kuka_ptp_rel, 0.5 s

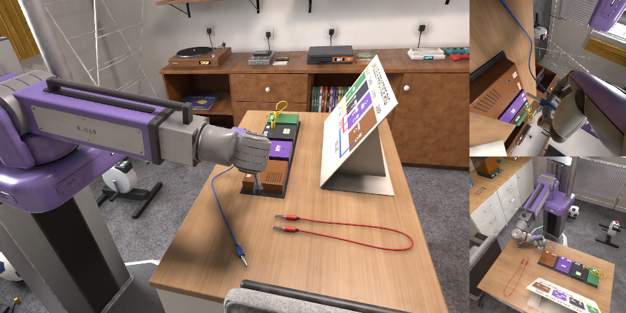R joints -8 81 53 62 -105 169, 498 266 145, 17 90 -39, -98 12 -16, 0, tips 19 37 104, 19 58 103, 7 32 69, -8 29 64, -17 31 56. Torso joints 660. Base. Camera 767 -348 550, -40 74 -54, 90 43 -9

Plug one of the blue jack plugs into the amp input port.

PTP_REL {A1 -0.85, A2 -6.66, A3 19.9, A4 5.45, A5 0.24, A6 -0.01}
GRIP(0.3)
SET_index({index_x -0.6, index_y -0.3, index_z 1.7})
